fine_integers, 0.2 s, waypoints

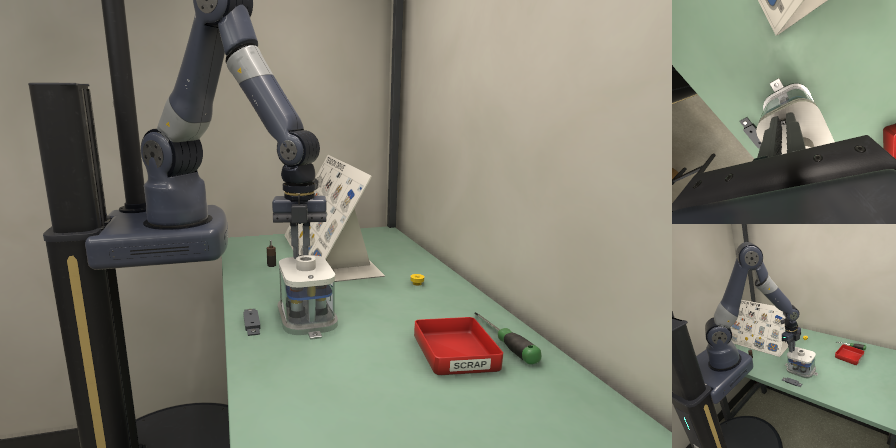R 328 -238 944, 0 0 -100, 98 -20 0, 10. Base. Camera 174 -1201 1276, 23 94 -27, 97 -23 0
32795,-23820,94426,24304,19893,29,963,0,0,0

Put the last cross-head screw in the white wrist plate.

32770,-23812,94268,28392,13421,22,13,5,59,0
